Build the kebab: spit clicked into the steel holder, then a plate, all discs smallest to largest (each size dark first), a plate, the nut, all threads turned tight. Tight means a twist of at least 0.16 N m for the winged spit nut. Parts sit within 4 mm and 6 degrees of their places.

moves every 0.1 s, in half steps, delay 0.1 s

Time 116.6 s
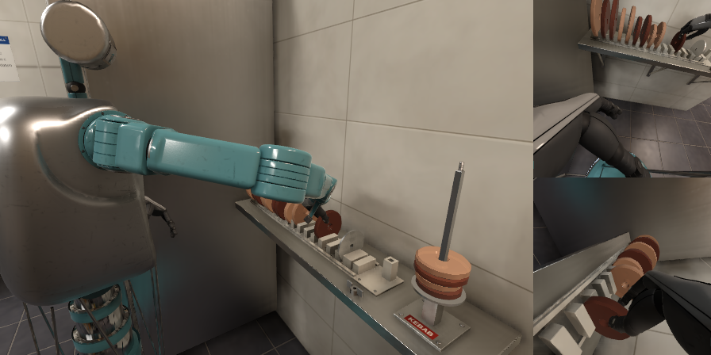C518 R544602457551581529451500587006t515531625i515562626m507543574e507534364 L408612459532565431441456432096t515512623i521394624m504394625e311589450

Rt502523491i504477490m500500497
Rt504533485i506469483
Ri506470484m500500497
Rt503533485i506469484m500500497
Rm500500497
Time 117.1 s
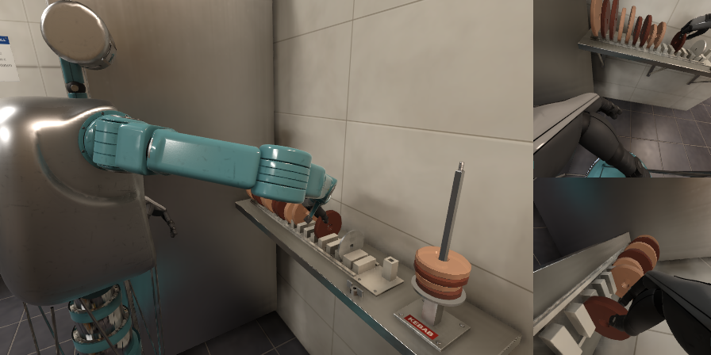C518 R544602457551581529451500587003t515533624i516559626m507543571e507534364 L408612459532565431441456432096t515512623i521394624m504394625e311589450

R502500501m500500497
hold
R500486500t504532486m500500497
R500458500e501476492
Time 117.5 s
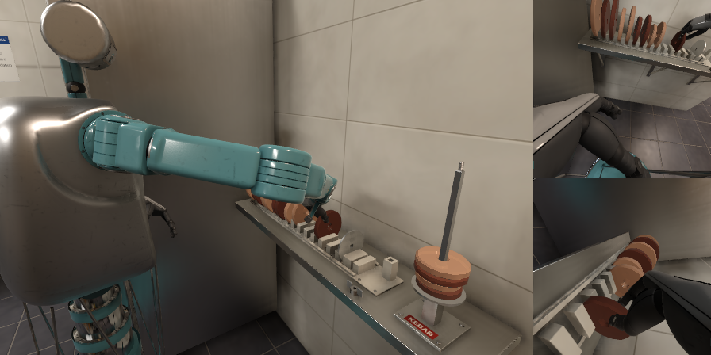C518 R544601457551581528451500587003t515533624i516559626m507543567e507534364 L408612459532565431441456432096t515512623i521394624m504394625e311589450

R500424500e500460485
R498400499m500501497
R502392490495500496500
R509394480491498492500
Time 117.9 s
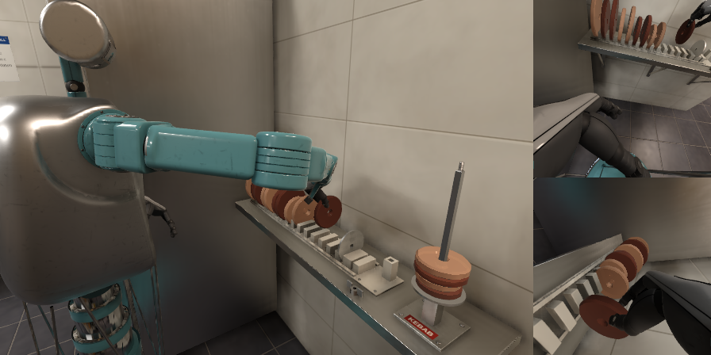C518 R544585457551581528451500587003t516533624i516559626m507544564e507527361 L408612459532565431441456432096t515512623i521394624m504394625e311589450

R516402463484494487500
R520414448475492483500
R524420439470492478500
R526424435469492476500
